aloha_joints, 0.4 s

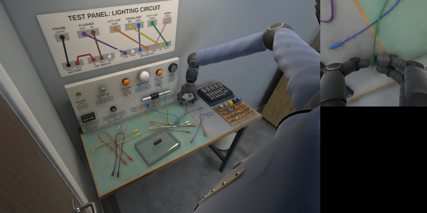R joints 91 56 -122 85 -57 -1 74, 773 -555 25, 5 -3 -100, 68 73 1, 15, tips 0 -20 159, 15 18 160, -15 17 160. Torso joints 876. Base. Camera 110 247 912, 57 -47 -68, -62 -79 3
[1.582, 0.971, -2.125, 1.490, -1.003, -0.012, 1.284, 0.10, 0.000, -0.020, 0.159, 0.015, 0.018, 0.160, -0.015, 0.017, 0.160, 0.876, 0.000, 0.000, 0.000]

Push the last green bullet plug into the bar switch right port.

[1.569, 0.966, -2.122, 1.478, -0.998, -0.009, 1.285, 0.10, 0.000, -0.020, 0.158, 0.015, 0.018, 0.160, -0.015, 0.017, 0.160, 0.876, 0.000, 0.000, 0.000]
